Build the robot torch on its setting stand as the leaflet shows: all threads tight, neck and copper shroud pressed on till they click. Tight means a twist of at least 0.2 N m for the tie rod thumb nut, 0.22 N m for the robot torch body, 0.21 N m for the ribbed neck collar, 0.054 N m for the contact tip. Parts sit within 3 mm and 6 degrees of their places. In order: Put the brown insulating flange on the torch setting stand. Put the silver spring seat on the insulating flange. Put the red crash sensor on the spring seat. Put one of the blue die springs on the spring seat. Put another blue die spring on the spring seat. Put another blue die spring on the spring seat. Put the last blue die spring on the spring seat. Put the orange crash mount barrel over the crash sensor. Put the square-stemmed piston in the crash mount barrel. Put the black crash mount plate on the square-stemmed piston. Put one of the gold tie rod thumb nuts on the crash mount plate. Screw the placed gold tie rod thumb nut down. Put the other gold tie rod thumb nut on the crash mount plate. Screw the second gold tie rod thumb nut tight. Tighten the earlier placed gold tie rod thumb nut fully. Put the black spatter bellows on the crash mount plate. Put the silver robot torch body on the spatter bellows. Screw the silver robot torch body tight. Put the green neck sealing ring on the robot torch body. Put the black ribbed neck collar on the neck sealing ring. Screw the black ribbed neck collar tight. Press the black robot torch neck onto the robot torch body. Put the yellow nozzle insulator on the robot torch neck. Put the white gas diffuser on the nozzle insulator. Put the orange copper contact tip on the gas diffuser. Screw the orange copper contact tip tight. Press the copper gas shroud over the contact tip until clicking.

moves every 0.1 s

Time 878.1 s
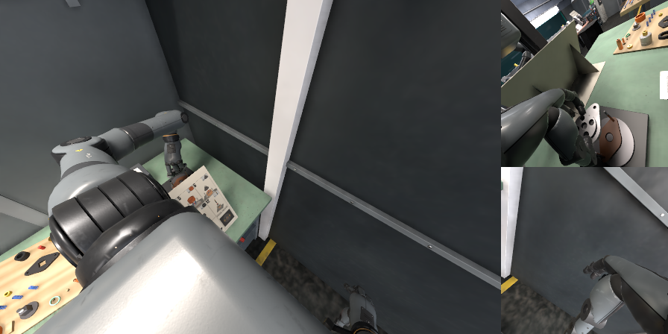C551 R577678244500600500564500577096t517487622i529606623m506607625r482607621e521603151 L415654368500600499480501598023t517480609i526426609m506455564r486458557e406573313 E540552

L495505499501499500500
L496507500
L498507500
L500504500
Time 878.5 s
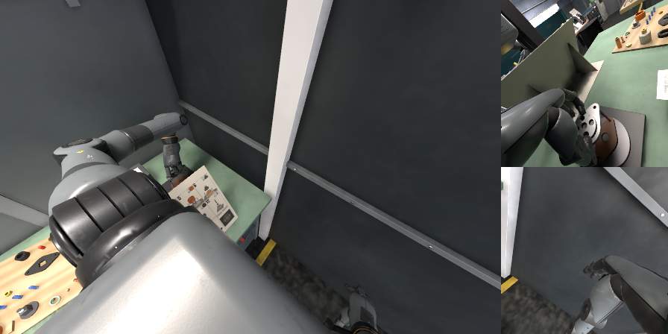C551 R577678244500600500564500577096t517487622i529606623m506607625r482607621e521603151 L413657367500600500479500598023t517480609i526426609m506455564r486458557e406574312 E540552

hold
hold
hold
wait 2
L500500499500500501500
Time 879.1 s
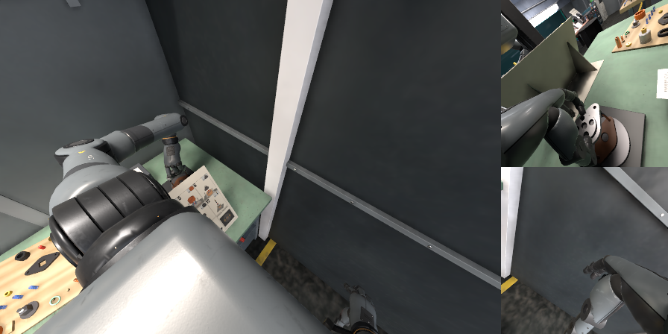C551 R577678244500600500564500577096t517487622i529606623m506607625r482607621e521603151 L413657367500600500479500598023t517480609i526426609m506455564r486458557e406574312 E540552

L500502499502499504500
L500504499504498507500
L500504499504498507500
L500504499504498506500
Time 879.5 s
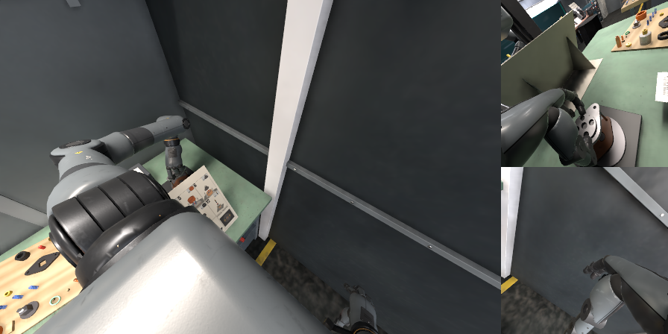C551 R577678244500600500564500577096t517487622i529606623m506607625r482607621e521603151 L413659367492600505477494597023t517480609i526426609m506455564r486458557e405574311 E540552

L500504499503498504500
L500503500
L500503500
L500503500
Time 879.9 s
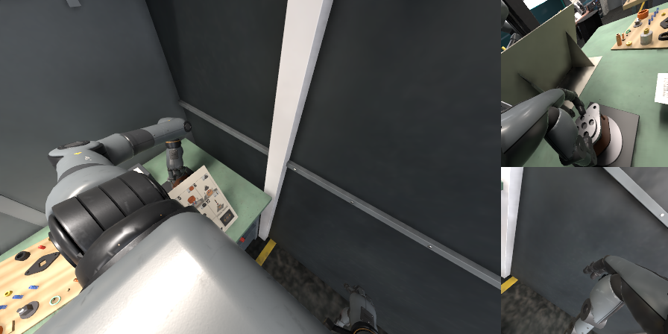C551 R577678244500600500564500577096t517487622i529606623m506607625r482607621e521603151 L413660367488599507476490597023t517480609i526426609m506455564r486458557e405574310 E540552

L500503500
L500503500
L500503500500500501500
hold
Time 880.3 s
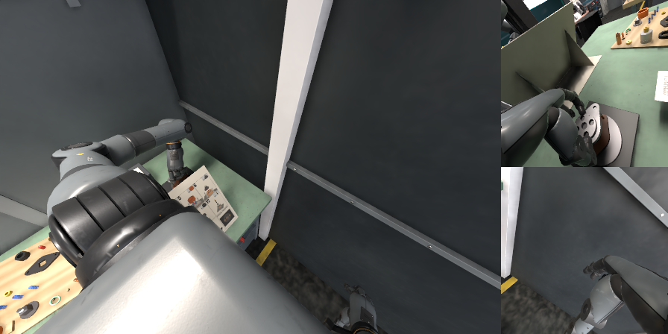C551 R577678244500600500564500577096t517487622i529606623m506607625r482607621e521603151 L413662367488599507476490597023t517480609i526426609m506455564r486458557e405575311 E540552

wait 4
L501499500
hold
hold
hold
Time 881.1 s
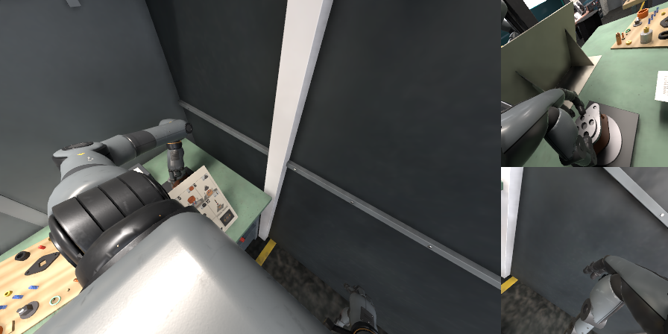C551 R577678244500600500564500577096t517487622i529606623m506607625r482607621e521603151 L413662367487599507476490597023t517480609i526426609m506455564r486458557e406575311 E540552

L500509500
L500518500
L500521500
L500519500
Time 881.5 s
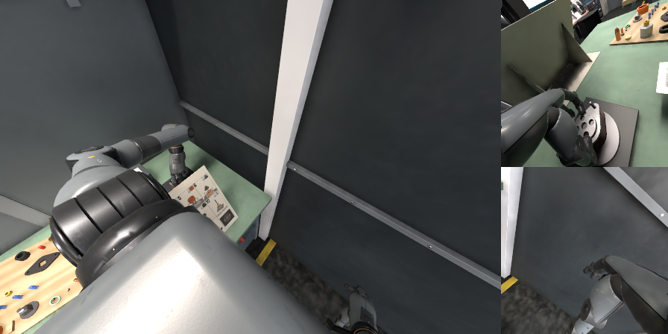C551 R577678244500600500564500577096t517487622i529606623m506607625r482607621e521603151 L413669367488599507476491597023t517480609i526426609m506455564r486458557e408579312 E540552

L501516499
L501513499
L500510499
L500507500
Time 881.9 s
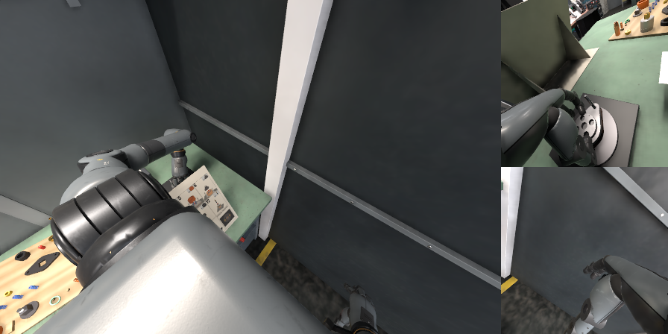C551 R577678244500600500564500577096t517487622i529606623m506607625r482607621e521603151 L413675367488599507476490597023t517480609i526426609m506455564r486458557e411583313 E540552

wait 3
L500500500t504481494i498517494
Lt501493498i499506498
Lt500501500i500499500
Lt500502500
Lt500502500i500498500
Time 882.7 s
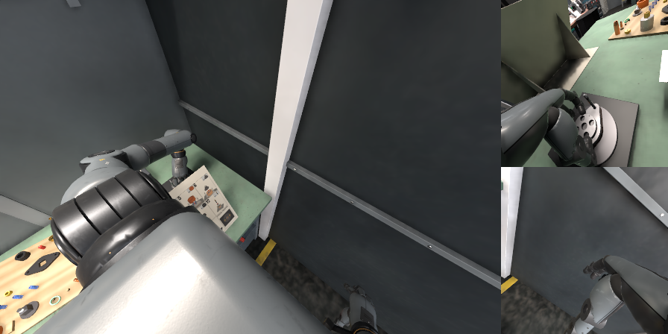C551 R577678244500600500564500577096t517487622i529606623m506607625r482607621e521603151 L413675367487599507476490597025t517481609i527425609m506455564r486458557e412583313 E540552

Lt500503500i500498500
Lt500503500i500496500
Lt500503500i500498500m500500502r500501502
Lm500501505r500501505
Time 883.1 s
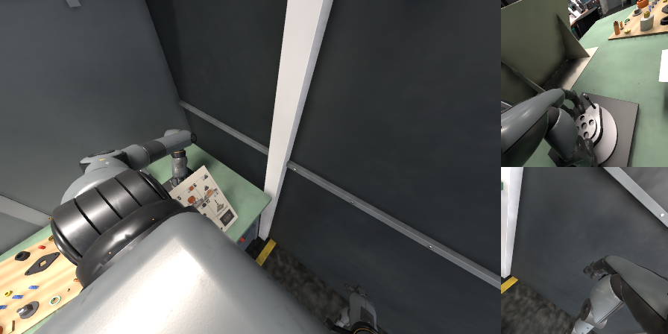C551 R577678244500600500564500577096t517487622i529606623m506607625r482607621e521603151 L413675367488599507476490597030t517485609i527422609m506455565r487458558e412583313 E540552

Lm500501505r500501505
L500499500m500501505r500501504
L500496500m500500505r500501504
L500492500m500500504r500501504
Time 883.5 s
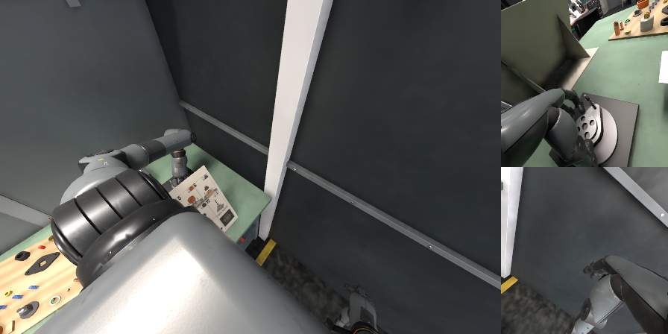C551 R577678244500600500564500577096t517487622i529606623m506607625r482607621e521603151 L413674367488599507476490597030t517485609i527422609m506456572r487460564e411583313 E540552

L500488500m500500503r500500503
L499483500t501500499m500500502
L500469500r500500501
L500459499m500500501
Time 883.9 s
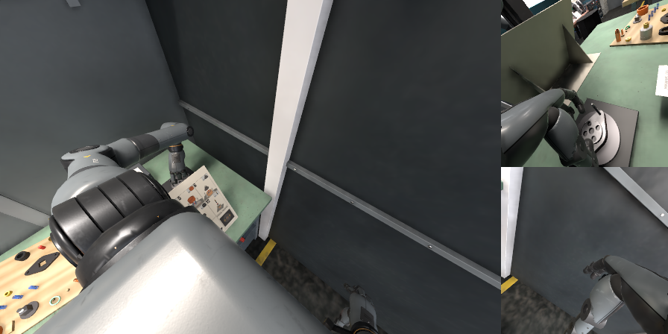C551 R577678244500600500564500577096t517487622i529606623m506607625r482607621e521603151 L413663367487599507476490597030t518485608i527422609m506456574r487460566e407578311 E540552

L501471499
L501490499
hold
hold
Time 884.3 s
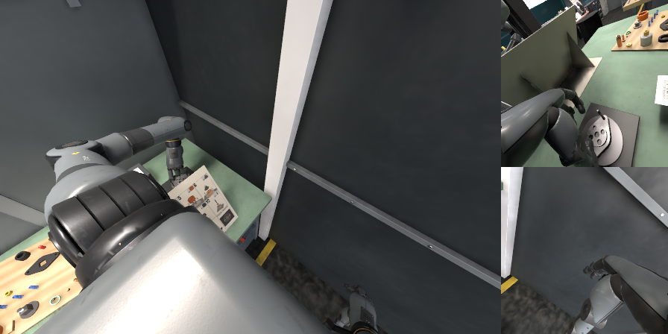C551 R577678244500600500564500577096t517487622i529606623m506607625r482607621e521603151 L413659367487599507476490597030t518485608i527422609m506456575r487460566e404573310 E540552

hold
hold
Lt500501501i500499501
L500499500t499504507i500494509
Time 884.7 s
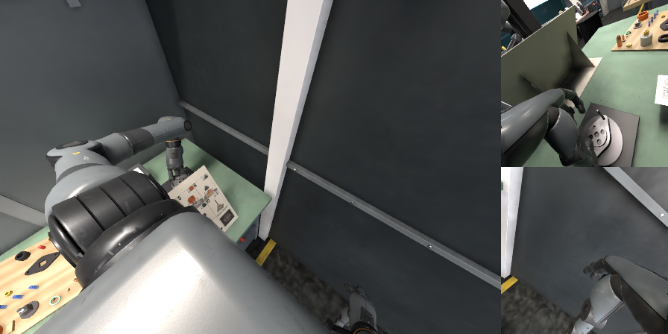C551 R577678244500600500564500577096t517487622i529606623m506607625r482607621e521603151 L413659367487599507476490597031t518486609i527421611m506456575r487460566e404573310 E540552

Lt499513514i501484515
Lt500523513i502479512
Lt500522506
Li501491499
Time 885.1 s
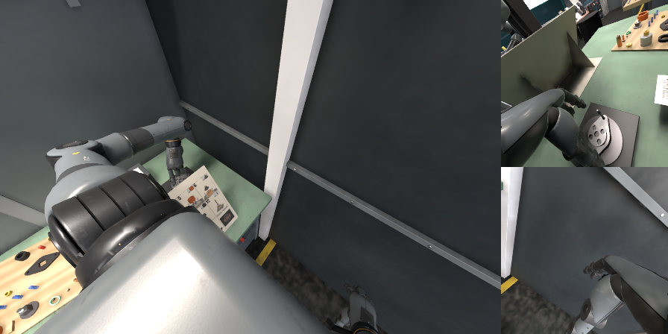C551 R577678244500600500564500577096t517487622i529606623m506607625r482607621e521603151 L413659367488599507476490597066t517510623i529398625m506456575r487460566e404573310 E540552

hold
hold
hold
L500493500t500496501i499510501
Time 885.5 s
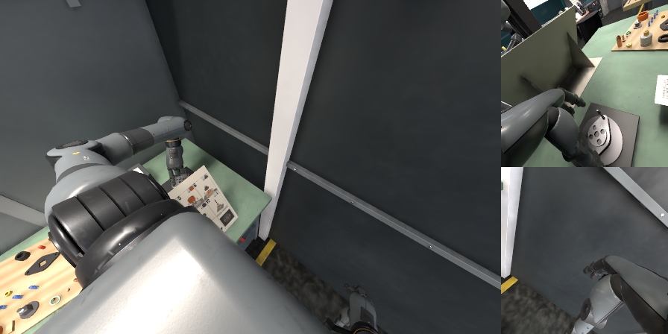C551 R577678244500600500564500577096t517487622i529606623m506607625r482607621e521603151 L413658367488599507476490597070t517512622i529395624m506456575r487460567e404573310 E540552

L500487500t500490501i498515501
L500486500t500489501i499514500
L500488499t500487500i499512500
L500493499t500487500i499513500
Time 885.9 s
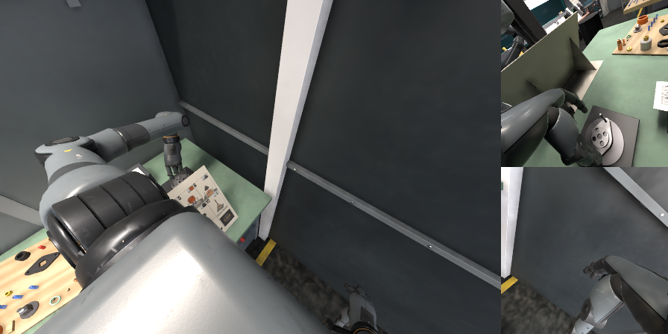C551 R577678244500600500564500577096t517487622i529606623m506607625r482607621e521603151 L413653367487599507476490597046t517497623i527414625m506456575r487460567e403570310 E540552

Lt500487500i499513500
Lt500487500i499512500
Lt500489500i499512500
L500500500t500491500i499510500
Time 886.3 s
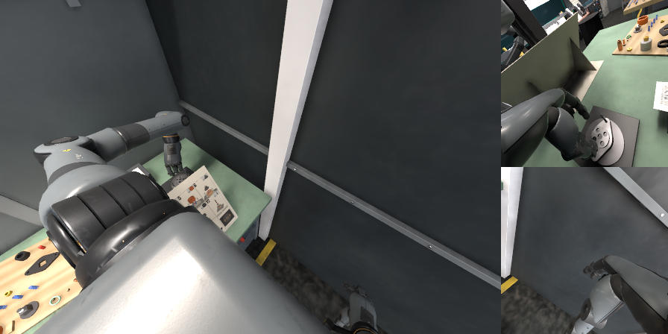C551 R577678244500600500564500577096t517487622i529606623m506607625r482607621e521603151 L413653367487599507476490597022t517482623i526431625m506456575r487460567e402570310 E540552

Lt500492500i500505500
Lt500491500i500503500
Lt500497500i499506499
Lt500501500i500501500
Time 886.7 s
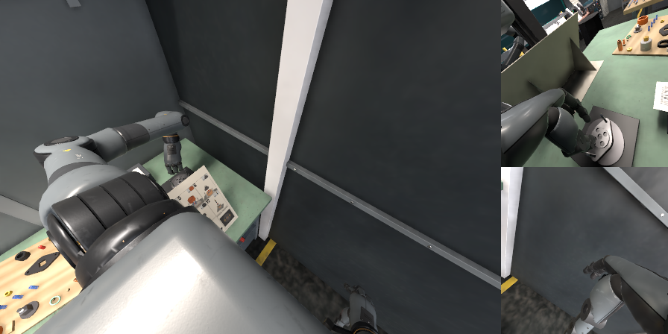C551 R577678244500600500564500577096t517487622i529606623m506607625r482607621e521603151 L413653367487599507476490597012t517475624i525437624m506456575r487460567e403570310 E540552

Lt500499500i500501500 B497500500
Lt501485496i499512496m500500498r500500498 B489500500
Lt500499500i500498500m500500501r500500501 B479500500
Lt500501501m500500501r500500501 B469500501
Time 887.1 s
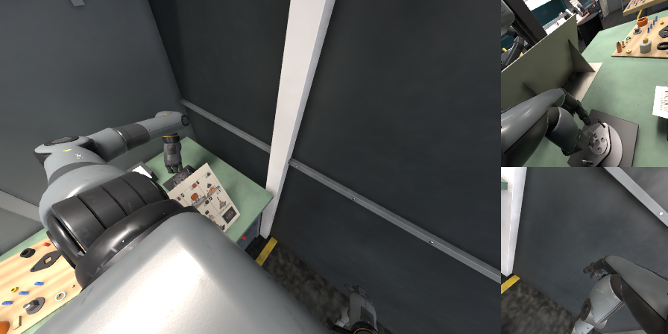C551 R576678243500600500564500577096t517487622i529606623m506607625r482607621e521603151 L413653367487599506476491597005t517470623i525440623m506456575r487460566e403570310 E540552

B460500502
B453500502
B446500502
B440500502
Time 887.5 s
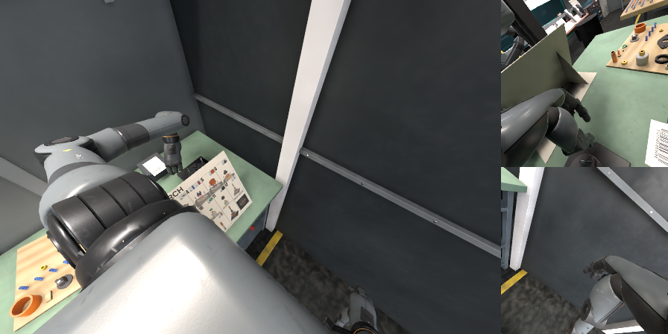C551 R577678244500600500564500577096t517487622i529606623m506607625r482607621e523603153 L413653367487599507476490597011t517473624i525435625m506456575r487460567e404570312 E540552

B437500502
B434500502
B432500502
B432500502
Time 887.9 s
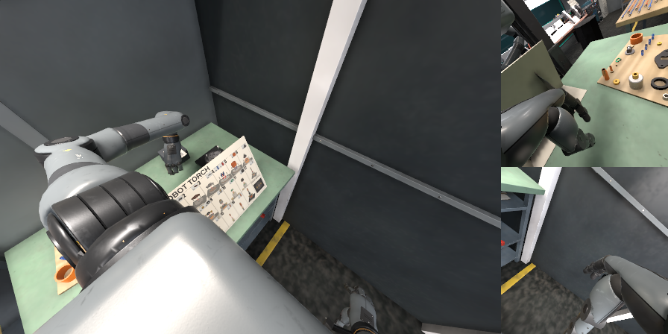C551 R577678244500600500564500577096t517487622i529606623m506607625r482607621e524603154 L413653367487599507476490597011t517473624i525435625m506456575r487460567e405570313 E540552

B433500502
B436500502
B440500502
B446500502
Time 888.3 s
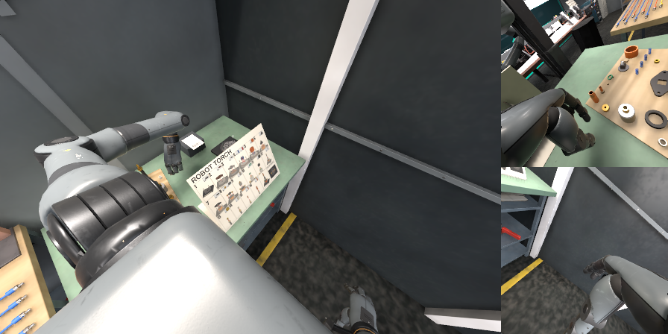C551 R577678244500600500564499577096t517487622i529606623m506607625r482607621e523603154 L413653368488599507476490597011t517473624i525435625m506456575r487460567e405570313 E540552

B453500502
B460500501
B468500501
B478500501
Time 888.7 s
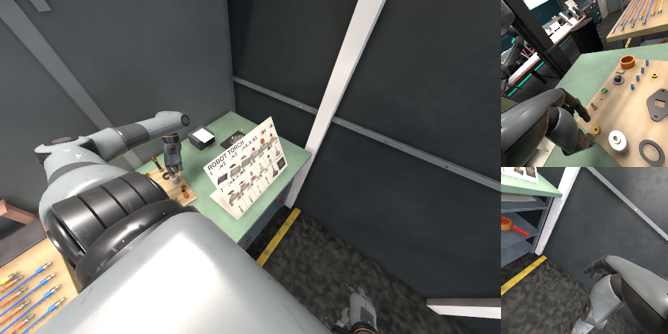C551 R577678244501600501564499577096t517487622i529606623m506607625r482607621e522603153 L413653368488599507476490597011t517473624i525435625m506456575r487460567e404570311 E540552

B487500500
hold
hold
hold
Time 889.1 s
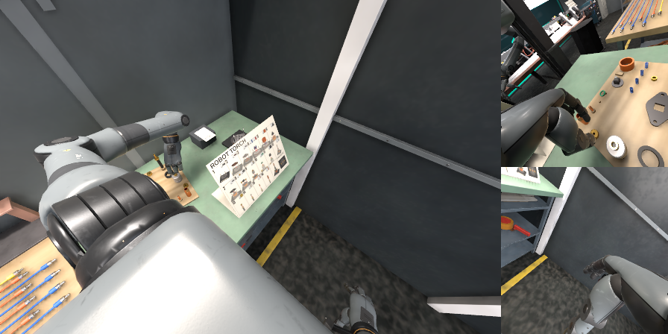C551 R577678244500600500564500577096t517487622i529606623m506607625r482607621e521603151 L413653367487599507476490597011t517473624i525435625m506456575r487460567e402570309 E540552

hold
hold
L490500500500489498500
L481501503500477496500
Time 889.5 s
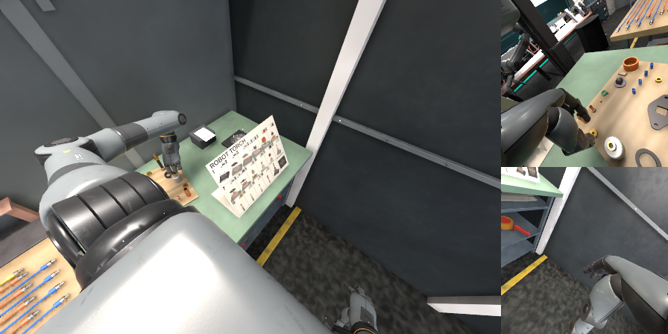C551 R577678244500600500564500577096t517487622i529606623m506607625r482607621e521603151 L410653368489599505465491593011t517473624i525435625m506456575r487460567e402570310 E540552

L474503504500469494500
L470503504501464494500
L469503503502462494500
L469503502503462494500
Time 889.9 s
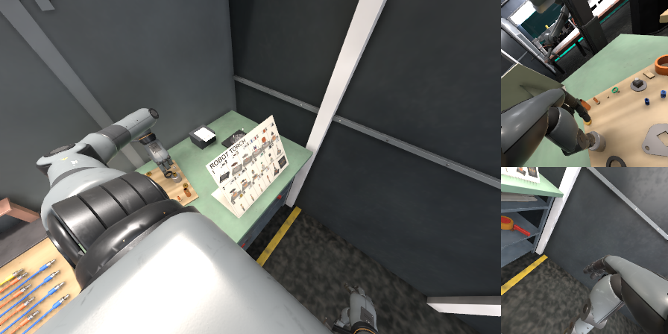C551 R577678244500600500564500577096t517487622i529606623m506607625r482607621e521603151 L398654369496600503421495561011t517473624i525435625m506456575r487460567e403573307 E540552

L469504503504462494500
L469504503505462495500
L469505503505463496500e492500487
L469506503506463497500
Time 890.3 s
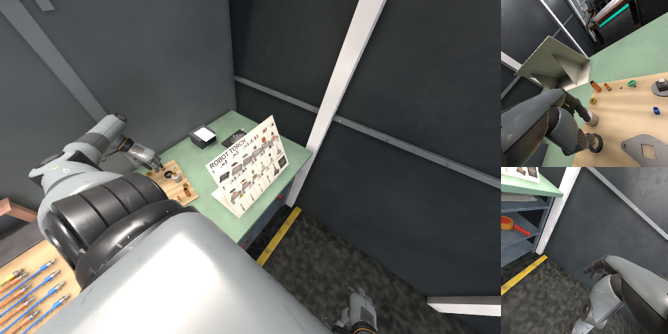C551 R577678244500600500564500577096t517487622i529606623m506607625r482607621e521603151 L384656371500600508400500507011t517473624i525435625m506456575r487460567e400575303 E540552

L469505503507462498500
L470506502507462498500
L470508503507462500500
L471509504507463501500
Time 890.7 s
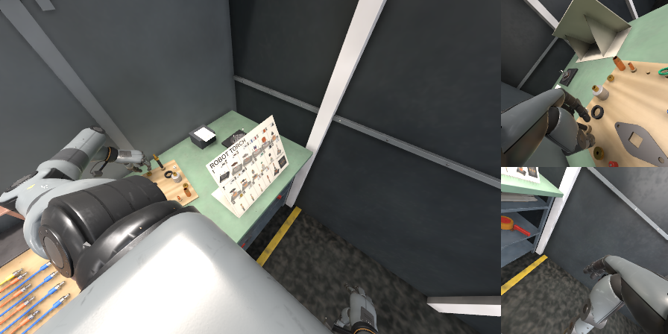C551 R577678244500600500564500577096t517487622i529606623m506607625r482607621e521603151 L371659373495599516413503451011t517473624i525435625m506456575r487460567e395576292 E540552

L473511503508465502500e491501469
L477513503507468502500e494501475
L483515502505477502500e498504486
L490515502503486502500
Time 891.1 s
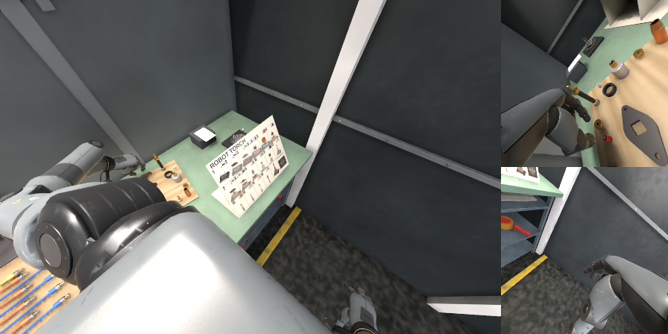C551 R577678244500600500564500577096t517487622i529606623m506607625r482607621e521603151 L361665374485597520440507420011t517473624i525435625m506456575r487460567e393578282 E540552

L497510502502493502500
L500504501501498501500
hold
hold
hold
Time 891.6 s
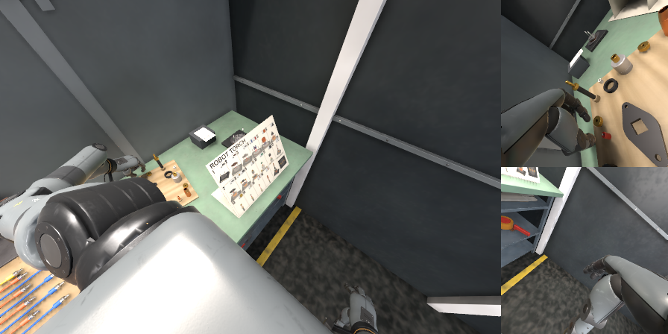C551 R577678244500600500564500577096t517487622i529606623m506607625r482607621e521603151 L360667374484597520443508418011t517473624i525435625m506456575r487460567e393579281 E540552

L499510498
L499520496
L499523496
L499519497
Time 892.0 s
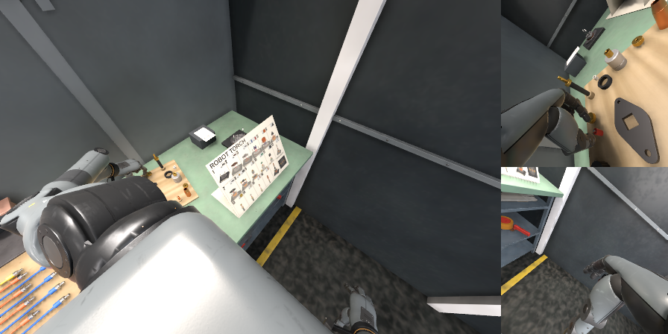C551 R577678244500600500564500577096t517487622i529606623m506607625r482607621e521603151 L360674373484597520443508418011t517473624i525435625m506456575r487460567e396584284 E540552

L500514499
L500509500
L500505500
hold
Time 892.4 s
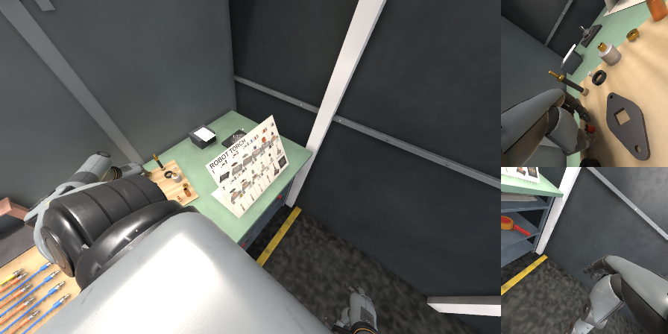C551 R577678244500600500564500577096t517487622i529606623m506607625r482607621e521603151 L360678373484596520443508418011t517473624i525435625m506456575r487460567e399587287 E540552

hold
hold
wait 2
L500499499
hold
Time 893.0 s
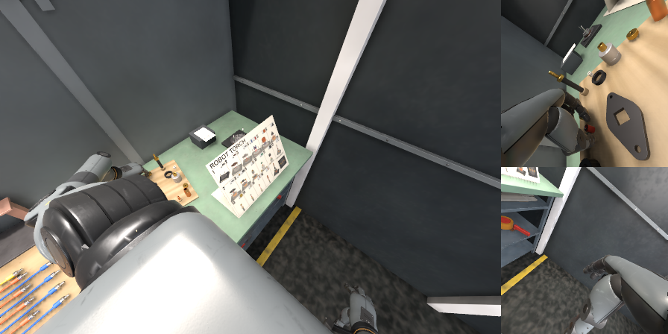C551 R577678244500600500564500577096t517487622i529606623m506607625r482607621e521603151 L360678373483596520443508418011t517473624i525435625m506456575r487460567e399587287 E540552

hold
hold
Lt500493500i500504501
hold
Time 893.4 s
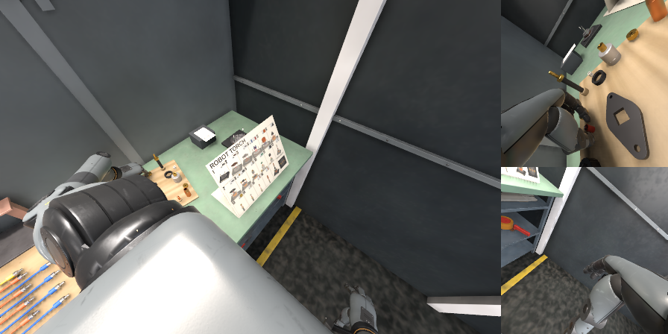C551 R577678244500600500564500577096t517487622i529606623m506607625r482607621e521603151 L360678372484596520443508418007t517469624i525436625m506456575r487460567e399587287 E540552

Lt500494500i500505500
Lt500494500i499507500
L500500500t500495500i499507500
Lt500498499i500504499
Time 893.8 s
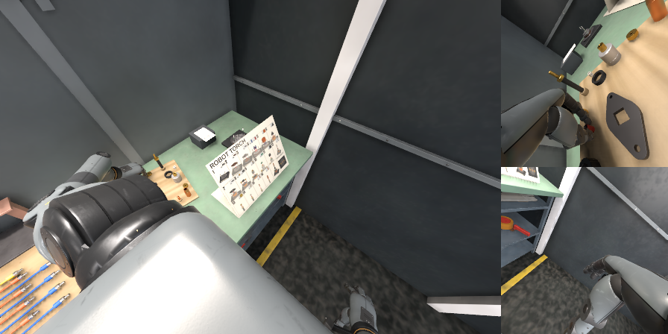C551 R577678244500600500564500577096t517487622i529606623m506607625r482607621e521603151 L360678373484596520443508418000t516465624i524441626m506456575r487460567e399587287 E540552

Lt501496498i500504497m500500498r500500499
Li500504498m500500497r500500497
Li500503499m500500497
Lm500500497r500500497
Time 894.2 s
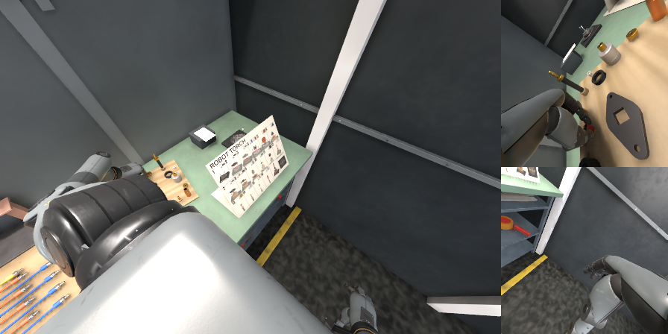C551 R577678244500600500564500577096t517487622i529606623m506607625r482607621e521603151 L360678372484597520443508418000t516464623i525441625m506456572r487460564e399587287 E540552

hold
hold
L500496500
L500491500
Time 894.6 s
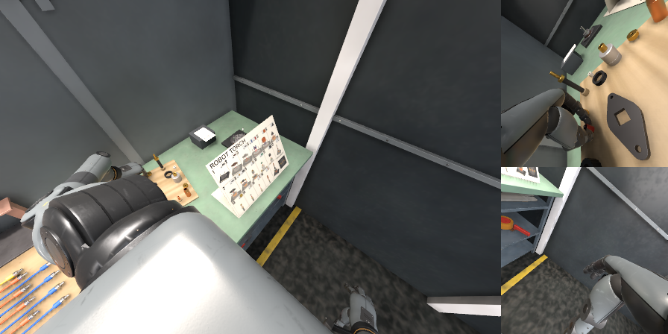C551 R577678244500600500564500577096t517487622i529606623m506607625r482607621e521603151 L360677372484597520443508418000t516464623i525441625m506456570r487460563e399586286 E540552

L504479502500501500500
L512467505500503500500
L526461510500507500500e483470485
L540463514500511500500e486470492
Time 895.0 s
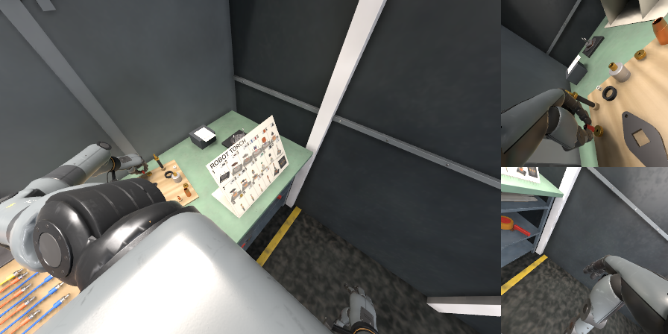C551 R577678244500600500564500577096t517487622i529606623m506607625r482607621e521603152 L368663376485596522437507423000t516464623i525441625m506456570r487460563e393578280 E540552

L548471518500514500500e492477499
L552477520500515499500e496484507
L553482521500515499500
L554485521500515500500
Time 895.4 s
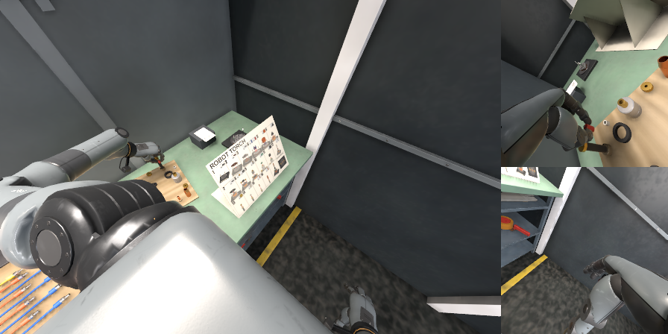C551 R577678244500600500564500577096t517487622i529606623m506607625r482607621e521603151 L391654384490596524422507438000t516464623i525441625m506456570r487460563e390569281 E540552

L555487521500516500500
L556489521500516499500e506498524
L556492522500516499500e509500528
L555494522500515500500e511502529
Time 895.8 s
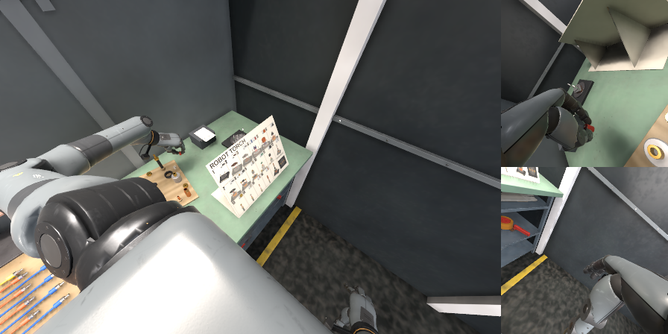C551 R577678244500600500564500577096t517487622i529606623m506607625r482607621e521603151 L415649394496597526409508459000t516464623i525441625m506456570r487460563e393568292 E540552

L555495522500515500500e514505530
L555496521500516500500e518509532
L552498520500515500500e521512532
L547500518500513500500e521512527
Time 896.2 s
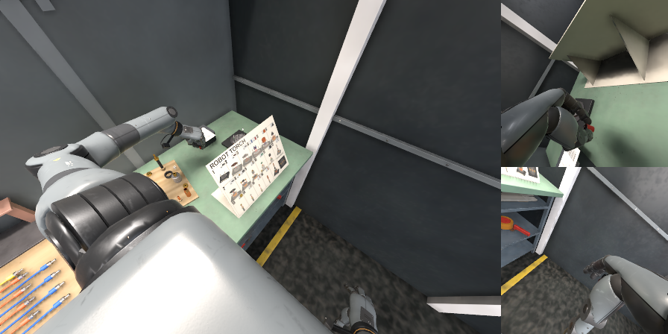C551 R577678244500600500564500577096t517487622i529606623m506607625r482607621e521603151 L439648403502597526402507481000t516464623i525441625m506456570r487460563e400572305 E540552

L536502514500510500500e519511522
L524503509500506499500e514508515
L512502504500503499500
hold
